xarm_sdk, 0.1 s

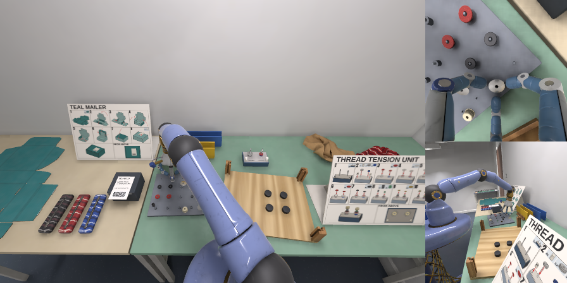R 607 146 19, -22 10 -97, 97 -5 -23, 36, tips 0 -26 132, 23 13 133, -22 13 133. Base. Camera 18 126 789, 69 -22 -69, -31 -95 0
arm.set_servo_cartesian([606.7, 146.4, 18.9, -166.7, -4.8, 85.8])
arm.set_gripper_position(218)
arm.move_thumb(0.0, -26.3, 132.5)
arm.move_index(23.0, 13.5, 132.7)
arm.move_middle(-22.3, 12.8, 132.8)
base.move(0.0, 0.0, 0.0)

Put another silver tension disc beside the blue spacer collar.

arm.set_servo_cartesian([606.5, 145.5, 11.6, -166.7, -4.8, 85.8])
arm.set_gripper_position(217)
arm.move_thumb(0.0, -26.0, 133.1)
arm.move_index(23.0, 13.6, 132.6)
arm.move_middle(-22.6, 12.7, 132.7)
